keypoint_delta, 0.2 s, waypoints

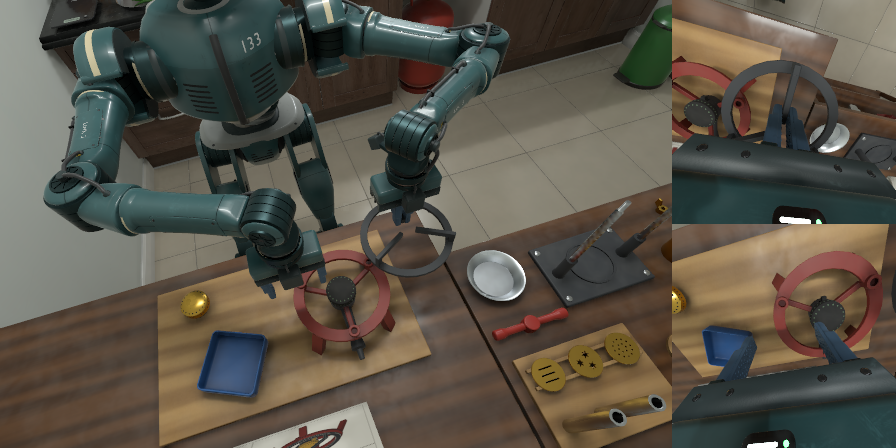R -121 584 265, 0 100 0, 96 0 29, 82. L 77 577 393, 0 100 1, 96 0 30, 8. Base. Camera 1491, -7 83 55, 100 9 0

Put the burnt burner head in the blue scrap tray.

R545501504502500498502499498 L532499523493500497508500501 B500500500
